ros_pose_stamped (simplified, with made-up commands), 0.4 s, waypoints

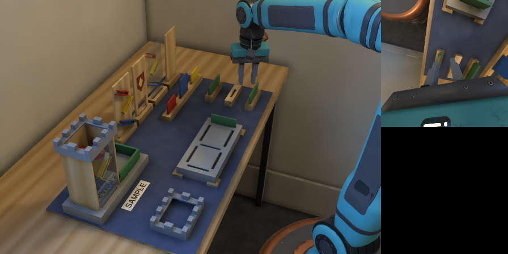R 461 -285 124, 1 0 -100, 85 52 1, 28. Camera 120 890 842, 33 -73 -60, -91 -42 0
pose: {position: {x: 0.4611, y: -0.2847, z: 0.1240}, orientation: {x: 0.490, y: 0.872, z: 0.003, w: 0.002}}
gripper: {position: 0.0279}

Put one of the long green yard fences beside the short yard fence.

pose: {position: {x: 0.4516, y: -0.3390, z: 0.0940}, orientation: {x: 0.675, y: 0.738, z: -0.001, w: 0.001}}
